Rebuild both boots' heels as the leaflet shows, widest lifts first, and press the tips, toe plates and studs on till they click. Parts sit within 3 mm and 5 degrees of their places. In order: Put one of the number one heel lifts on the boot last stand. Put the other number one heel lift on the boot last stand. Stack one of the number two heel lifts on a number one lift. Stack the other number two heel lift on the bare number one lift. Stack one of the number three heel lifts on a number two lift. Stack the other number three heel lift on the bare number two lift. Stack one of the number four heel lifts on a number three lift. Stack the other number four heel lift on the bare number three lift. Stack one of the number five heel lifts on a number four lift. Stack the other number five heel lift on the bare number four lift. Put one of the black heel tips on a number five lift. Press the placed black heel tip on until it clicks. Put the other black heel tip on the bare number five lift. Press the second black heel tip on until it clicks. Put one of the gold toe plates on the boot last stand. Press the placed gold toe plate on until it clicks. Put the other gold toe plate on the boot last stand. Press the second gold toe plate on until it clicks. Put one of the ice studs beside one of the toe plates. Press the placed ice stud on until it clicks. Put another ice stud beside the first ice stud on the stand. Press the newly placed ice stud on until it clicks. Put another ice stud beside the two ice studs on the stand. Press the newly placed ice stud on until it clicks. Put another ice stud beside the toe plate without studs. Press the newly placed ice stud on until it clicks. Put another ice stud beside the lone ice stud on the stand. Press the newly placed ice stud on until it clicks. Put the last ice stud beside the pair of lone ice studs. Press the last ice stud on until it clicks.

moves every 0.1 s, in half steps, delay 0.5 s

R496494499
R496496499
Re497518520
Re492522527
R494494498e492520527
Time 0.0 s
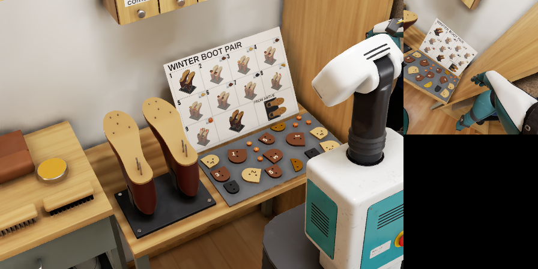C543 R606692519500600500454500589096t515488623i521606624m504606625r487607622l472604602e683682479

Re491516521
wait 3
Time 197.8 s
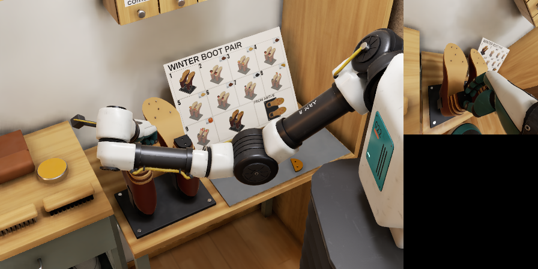C543 R450730482500600500526500597015t515531624i524561625m506562625r490540566l479539559e522699445

R503534500i501506502m500505502
R503536500t500497501i501504501m500502501
R503534500t500502500i500501501m500500501r500500497l500500498
R503522500t501504499m500499500l501500497
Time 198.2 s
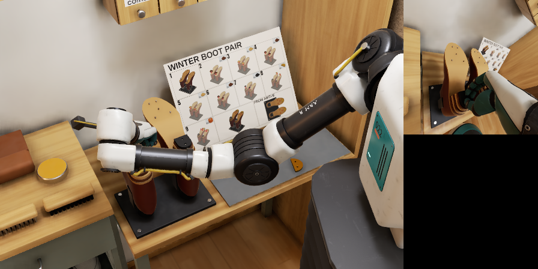C543 R450732481499600500526500597005t516537623i523557624m506557623r490540564l479539558e522699445

R503506500t501505499i500499500m500498500
R503490500m500499500r500500497l501501497
R504474498t500502500i500501500
R504466498t499492503i501505502m500505502r500500502l500500502
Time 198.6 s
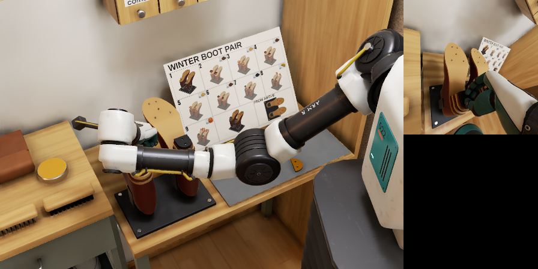C543 R450732481498600500526500597006t515537622i523557624m506558623r490540566l479539559e522699445

R504470495r500500502l500500502
R504482495
Rr499500502l500500502
Rt500499500
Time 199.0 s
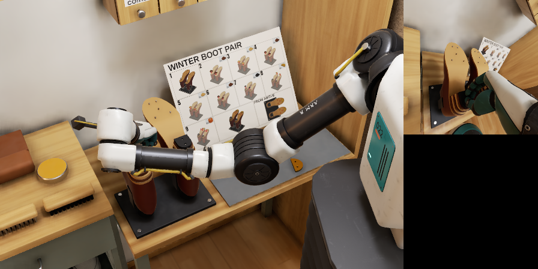C543 R450732482500600500525500597001t516540622i523556624m506557623r491540563l479539556e522699445

hold
Rr500500501l500499501
R508488503500496500500t500489500i500511500m500511500
R513476513502488501500t500487500i500513500m500512500
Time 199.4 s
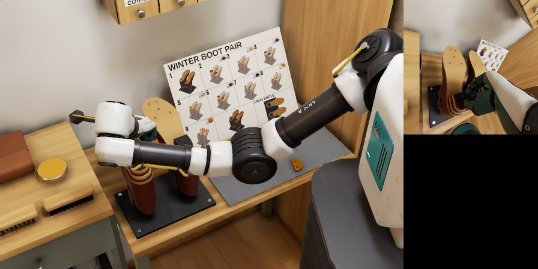C543 R450727481500600500526500597013t515533625i524561626m506561625r491540564l479540557e521698445

R524462534502474501500m500511500
R537452560500460500500
R554454584500452500500
R567470602500452500500
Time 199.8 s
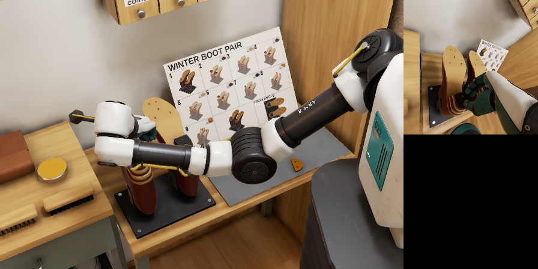C543 R450727482500600500526500597014t515532625i524561626m506561625r490540566l479539559e521698445

R576492607500458500500
R582512606500468500500
R584532597500480500500
R583548592501490498500
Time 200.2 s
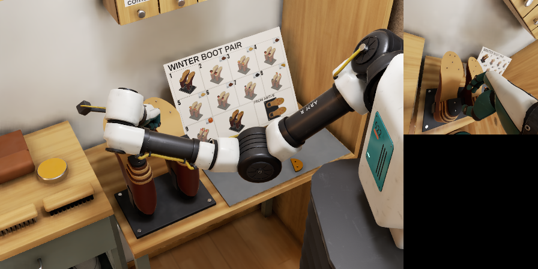C543 R454721488500600500509500600038t515520625i524574626m506574625r490540566l478539560e526703451

R582560583
R581570578500502500500
R584576575499506502500
R583578569499508502500
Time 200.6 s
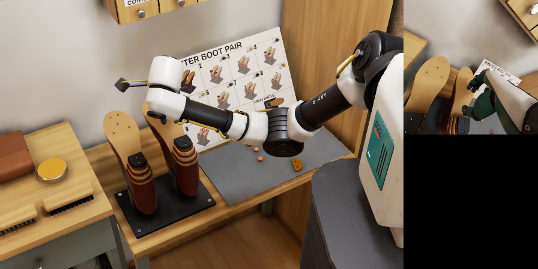C543 R470720513500600500478500598040t515519625i524574626m506574625r490540566l478539560e551708484

R586582566500510500500
R585584563500510500500
R588584560500510500500
R590582557
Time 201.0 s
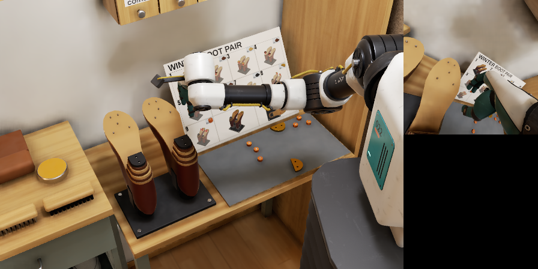C543 R487733530500600500476500597040t515519625i524574626m506574625r490540566l478539560e576695508

R594582555501504498500
R596576553
R601572550500498500500
R607566549502492501500
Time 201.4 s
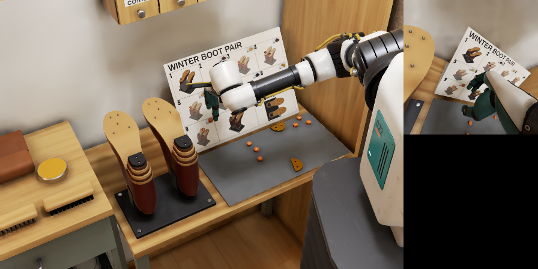C543 R502748542500600500482500598040t515519625i524574626m506574625r490540566l478539560e586683517

R611558547502484501500
R612546543500476500500
R599530536500472500500
R578516527500474500500
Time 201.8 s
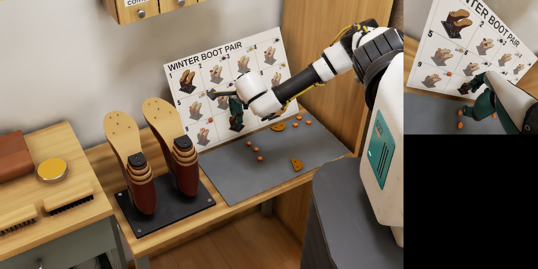C543 R523767555500600500485500599040t515519625i524574626m506574625r490540566l478539560e597677518

R549510516500480500500
R522512505
R506512499500496500500
R498508496
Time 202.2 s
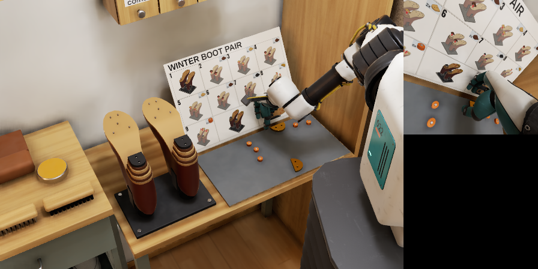C543 R542778564500600500475500597040t515519625i524574626m506574625r490540566l479539560e604675517

hold
hold
hold
R498496499
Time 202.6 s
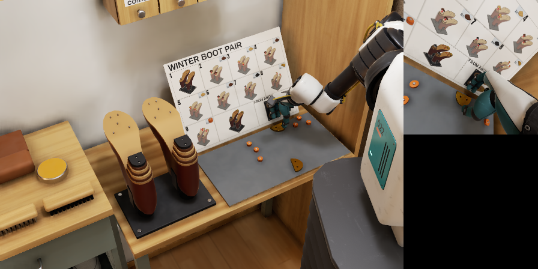C543 R554782568500600500462500592040t515519625i524574626m506574625r490540566l478539560e609674516

hold
R498502499
R500508497
R500514497
R500516497t500502500i500499500m500499500
R497512498t500506499i500497499m500497499r500500499l500500499
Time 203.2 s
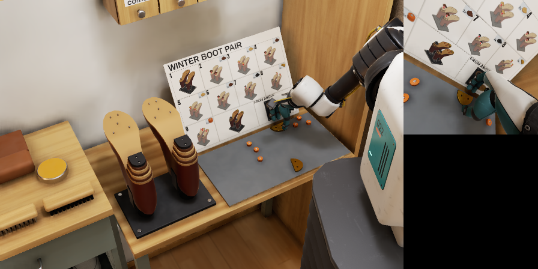C543 R554783568500600500461500592040t515519625i524574626m506574625r490540566l478539560e610677514

R498506496t500504500i500496500m500496500r501500500l501500500
R500500497t500504500i500498500m500498500r500500499l500500499
Rt501505499i500498500m500498500r500500497l501501498
Ri500498499l501500497
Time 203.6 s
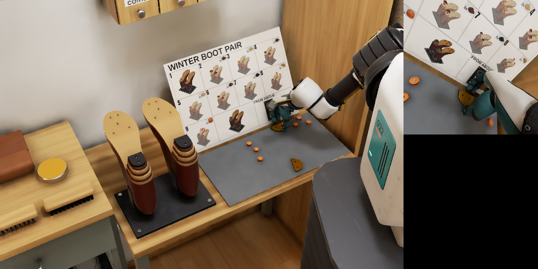C543 R554786568500600500461500592040t515519625i524574626m506574625r490540566l478539560e610680513

Rt500505499i500497499m500497499r500500497
Ri500498500r500500497l500500498
Rl500500498
Rr500501498l500501498
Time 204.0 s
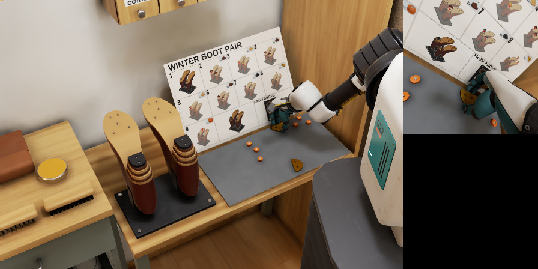C543 R553788568500600500461500592032t515523624i524571625m506571625r491540566l479539559e609683511

Rt500504500r500501498
Rl500501499
Rr499501499l500501499
R501498496
R501498493t500505499i500497499m500496499
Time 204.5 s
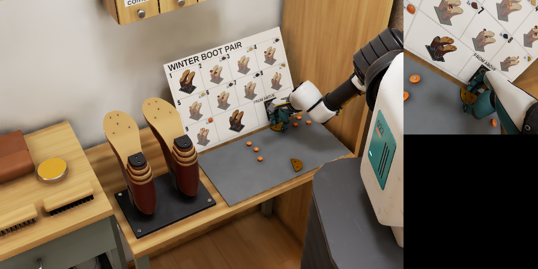C543 R554788568500600499461500592029t515526624i524569625m506571625r490541560l479540555e609683511

R502496484502510501500
R503496474502522501500
R502496466500536500500
R498496460500550497500
R495496455500562497500
R492498450500570500500
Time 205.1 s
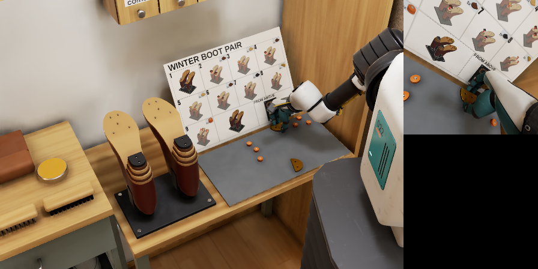C543 R554788568500600500462500592028t515527624i524569625m506572625r490541559l478541554e610682511

R490498448500574500500
R489496450500574500500
R489496453500570497500
R488498457500564497500
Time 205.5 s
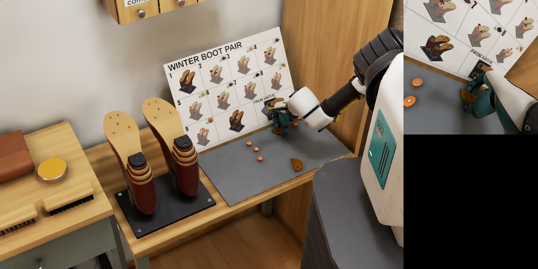C543 R554788561500600500489500599027t515527624i524568625m506570625r490541559l478541554e610685509

R489498466498552499500
R492498475500538500500
R496496486500522500500
R498496493
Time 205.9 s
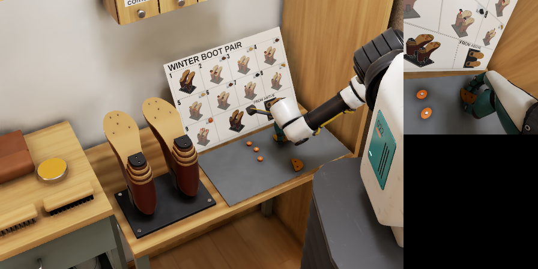C543 R553788553499600500532500595027t515527624i524568625m506570625r490541559l478541554e607691505

hold
hold
hold
hold
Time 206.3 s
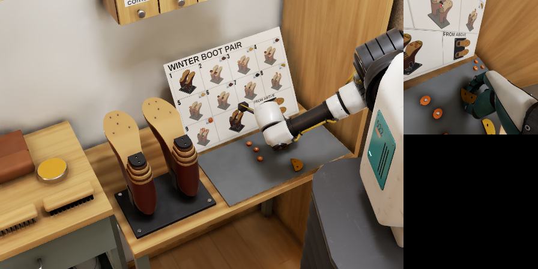C543 R551788546500600500564500577027t515527624i524568625m506570625r490541559l478541554e601698502

R496498499
R494498498
hold
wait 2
Rt501503499i500499500m500498500
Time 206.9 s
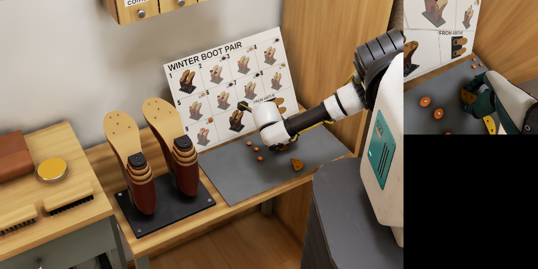C543 R551788545500600500567500574027t515527624i524568625m506570625r490541559l478541554e600699501

Rt500501500m500499500
Rt500499500i500501500m500501500
Rt500497500i500503500m500503500
Rt500496500i500505500m500505500
Ri500503500m500504500
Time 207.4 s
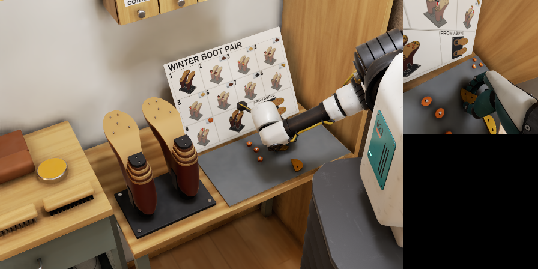C543 R551788545500600500567500574027t515527624i524568625m506570625r490541559l478541554e600699501

hold
Rm500502500
R498496499
R498488499
R498478499
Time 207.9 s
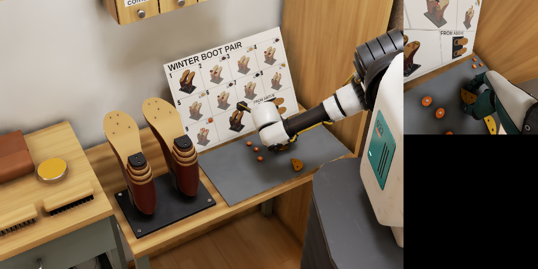C543 R550788545500600500567500574034t515524624i524572625m506573625r490541559l478541554e600699501

R500462500t500498500i500501500m500499500r500500502l500499502
R500454500t500497500r500498503l500499504
R500466497r501498504
Rl501499503
Rr500500502l501499502
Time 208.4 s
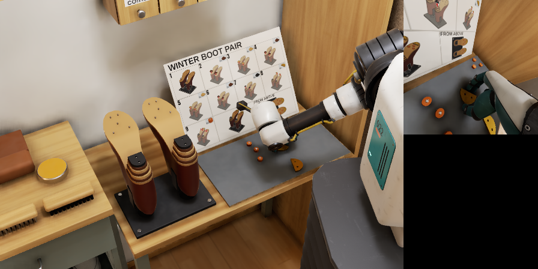C543 R550787545499600500567501574037t515522624i524573625m506576625r490541559l478541554e600698502

Ri500501500r500500502l500500501
R498496499l500500501
Rt500499501i499502501m500499500
Rt500492501i498509502m499491496
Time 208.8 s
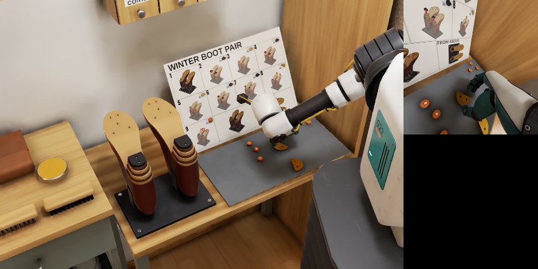C543 R551780545499600500567500574039t515520624i524574625m506575625r490539563l478540557e602691508

Rt500481502i495520502m499476479
Rt500473499i493524499m500470459r500501501
Rt500476497i494522496m500479459
Rm500494473
Rt501493498i498506498m501499488
Rm501500495
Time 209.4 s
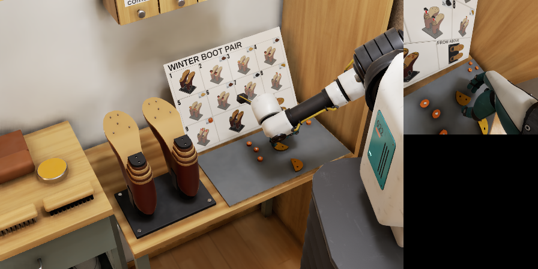C543 R551780545500600500567500574044t515516625i523580627m506569623r490539565l478539559e602691508

Rm501499497
Rm500500498
hold
Rt500503501i500498501
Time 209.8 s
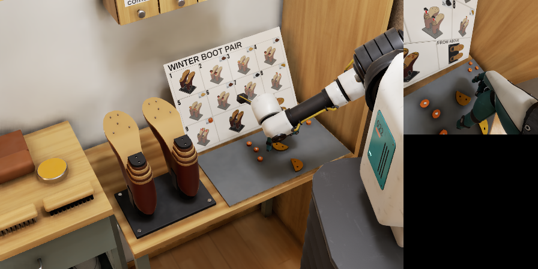C543 R551780545500600500567500574070t514489623i516605624m505544579r490540566l478539559e602691508

R501496493501504498500t500516501i500483499
R507494485501512498500t500517499i500482498
R518496468500524500500t500514497i500486496
R530502450500536500500t500510491i501487483
R541510433500544500500t501512484i501489485
R544516422500548500500t501511486i501490488
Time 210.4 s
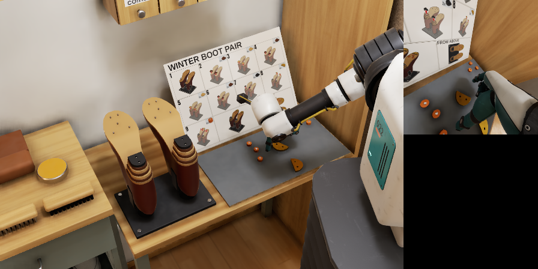C543 R551780545500600500567500574070t515489623i515605624m506544574r490540566l478539559e602691508

R539518429498544499500t500508491i500498497
R528518446498536499500i500498500
R513518467500522500500
R504518485500510500500t500503499i500497499m500500498r500500498l500500499
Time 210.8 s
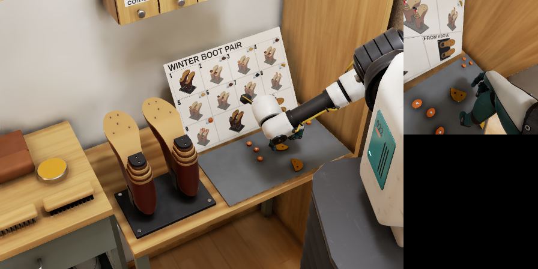C543 R554780540500600500578500563042t516506621i515584619m506544574r490540566l478539559e603691507

R499514494t500501500i500499500m500499500r499500500l500500501
R498508499t500502499i500498499m500500499r500500499l501500500
R498502499t501500500i500501501m500500501r500500501
Rt501500500
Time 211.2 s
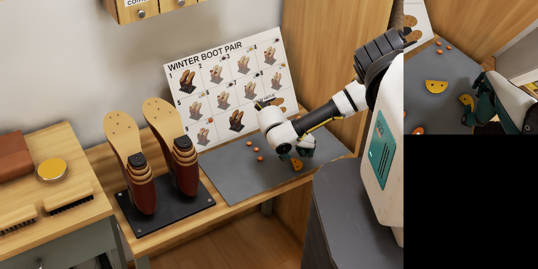C543 R563785526500600500593500536026t516518607i516575608m506544574r490540566l478539559e606696501

Rt500499500
hold
R498498499
R498500499
